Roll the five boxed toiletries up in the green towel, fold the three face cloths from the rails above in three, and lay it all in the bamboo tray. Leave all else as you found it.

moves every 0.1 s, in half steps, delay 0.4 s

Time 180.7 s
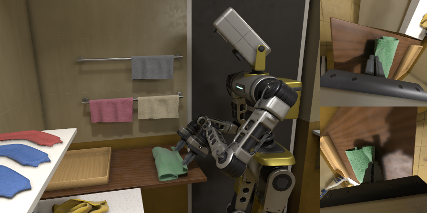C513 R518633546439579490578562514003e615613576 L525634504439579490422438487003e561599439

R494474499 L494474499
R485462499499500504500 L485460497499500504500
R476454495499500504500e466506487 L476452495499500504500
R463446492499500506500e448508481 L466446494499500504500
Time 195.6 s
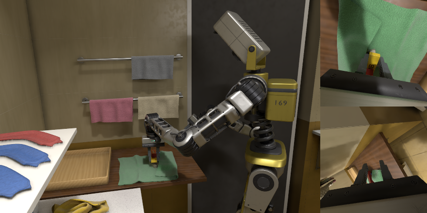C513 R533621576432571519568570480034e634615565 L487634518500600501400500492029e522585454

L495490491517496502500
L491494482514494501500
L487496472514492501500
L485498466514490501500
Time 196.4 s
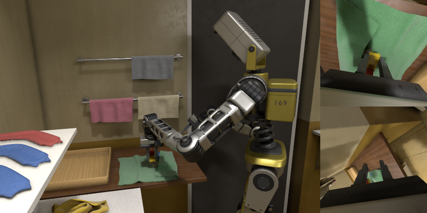C513 R533621576432571519568570480034e634615565 L485630513498598518401500486029e525585444

L482516465500498500500
L487520472
L492522481
L497522490
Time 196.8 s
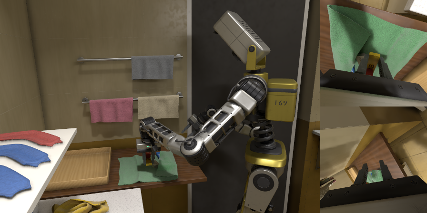C513 R533621576432571519568570480034e634615565 L480631503496597523401500483029e528584435

L498520494
L499516498
L499512498
L500506500
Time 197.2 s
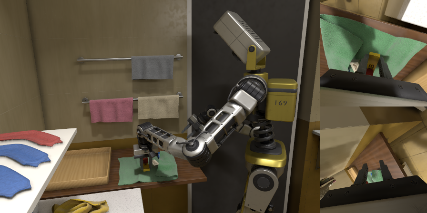C513 R533621576432571519568570480034e634615565 L478636499496597523402500482029e529585433

hold
hold
L500502500
L500504500
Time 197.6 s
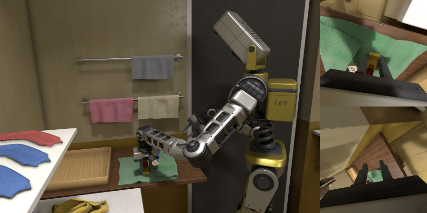C513 R533621576432571519568570480034e634615565 L478639498496597523402500482029e529585433

L500506503
L500506503501500502500
L500506503
L500506500
L500506500
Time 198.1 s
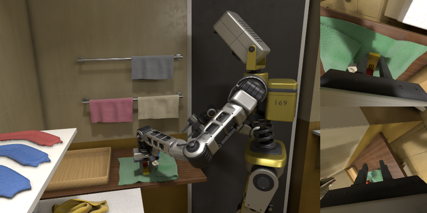C513 R533621576432571519568570480034e634615565 L478639499496597523402500482029e529586434

L501504502
hold
hold
hold
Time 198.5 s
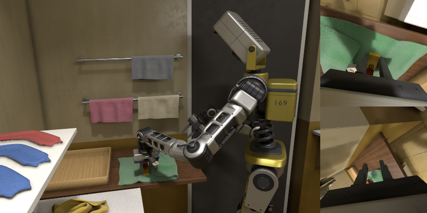C513 R533621576432571519568570480034e634615565 L478641499496597523402500482029e530586434

L498500501500500500510
L498500501500500500509
hold
hold
hold
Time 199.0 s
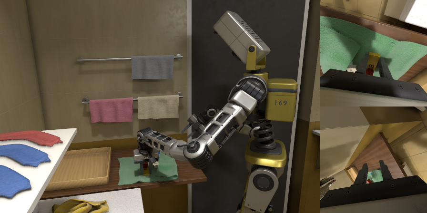C513 R533621576432571519568570480034e634615565 L478641499496597523402500482030e530586434

hold
L500492497497500500500
L502482496
L502472496496502498500
L500468497493500498503
L501466504492496499500
L505468516490492498500
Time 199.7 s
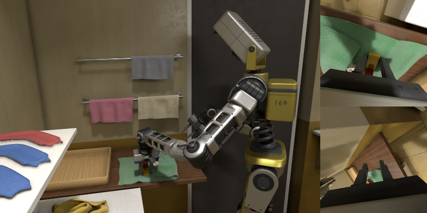C513 R533621576432571519568570480034e634615565 L478640499496597522402500482038e529585434

L513474538486486496500
L518478560485482497500
L520488569486480496500
L523498566488480494500
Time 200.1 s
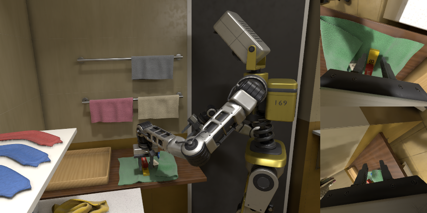C513 R533621576432571519568570480034e634615565 L478634499496598518402500481041e528584434

L522506562489478496500
L521510558490478498500
L516518541493482498500
L509526524496488498500
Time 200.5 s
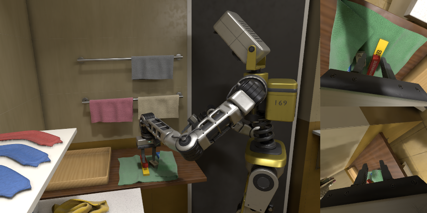C513 R533621576432571519568570480034e634615565 L482629512498600507405500468041e523585450

L505532509499494498500
L504534505
L500530500500500500500
L500524500
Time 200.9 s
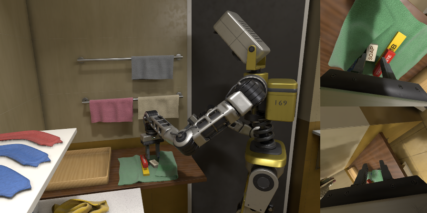C513 R533621576432571519568570480034e634615565 L486632522499600500411499454041e523586461

L500516500
L501510502
hold
hold
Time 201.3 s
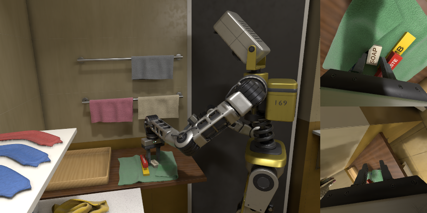C513 R533621576432571519568570480034e634615565 L487639523500600500412500453041e524588462

hold
L499500498500500500495
hold
hold
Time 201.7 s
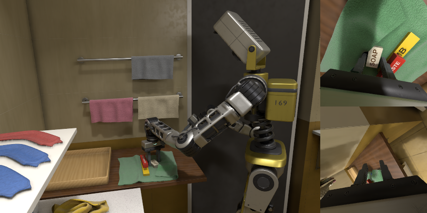C513 R533621576432571519568570480034e634615565 L487641523500600500412500453041e525588462

L500500500500500500495
hold
L500500500500500500495
hold
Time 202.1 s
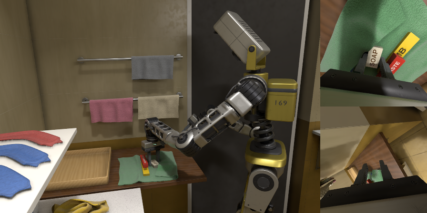C513 R533621576432571519568570480034e634615565 L487641523500600500412500453036e525588462

L500500500500500500495
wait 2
L500492500
L500486500
L497480500
L497478497
L496478488500506500500
L495480478500512500500
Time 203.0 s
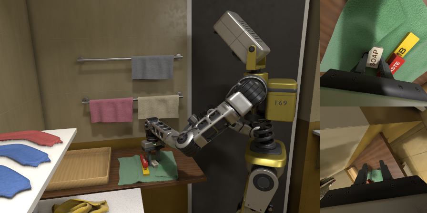C513 R533621576432571519568570480034e634615565 L487640523500600500412500453033e525588462

L491482461500518500500
L488484448500520500500
L486490444499520498500
L482494450499520498500
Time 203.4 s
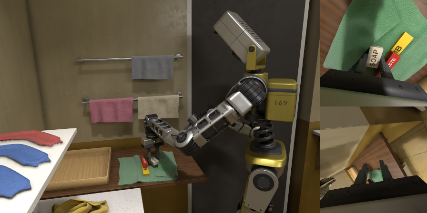C513 R533621576432571519568570480034e634615565 L486636522500600500411500454033e524587460

L476498455500518500500
L473500460500516500500
L475502469500514500500
L481502482500512500500
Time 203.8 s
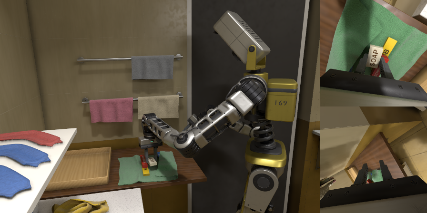C513 R533621576432571519568570480034e634615565 L484633512500600500406500467033e523585452

L488508492
L495514497
L499516498498500501500
L502516499
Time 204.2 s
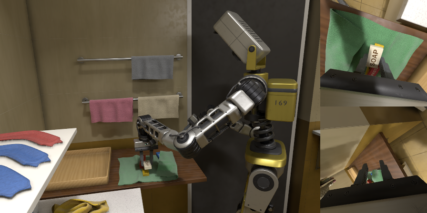C513 R533621576432571519568570480034e634615565 L478632503500600500402500480033e522582446

L502514499
hold
hold
hold
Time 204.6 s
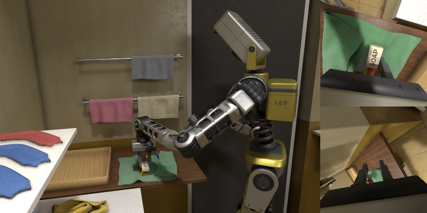C513 R533621576432571519568570480034e635615565 L477634503499600501402499482034e522582446

hold
hold
hold
hold
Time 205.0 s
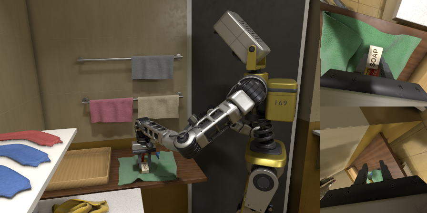C513 R533622576432571519568570480034e635615565 L477635502499600500402499482033e522583447

hold
hold
hold
hold
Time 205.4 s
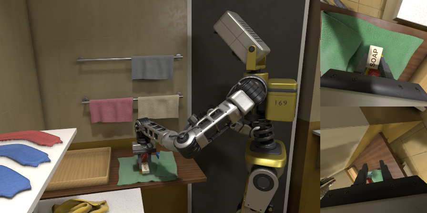C513 R533621576432571519568570480034e634615565 L477635503500600500402500482033e522583447

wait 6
L500500500497502500500
L497500503494504499500
L495500504492506499500
L493500503490508498500
L493502503487508497500
L493502503486510499500
L494502502487510500500
L496502501489508499500
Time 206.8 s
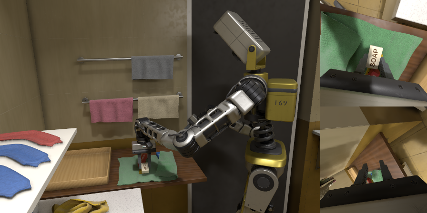C513 R533621576432571519568570480034e634615565 L476635503500600495401500485033e521582450

L497502500492506499500
L497504500
L497506500
L498508501
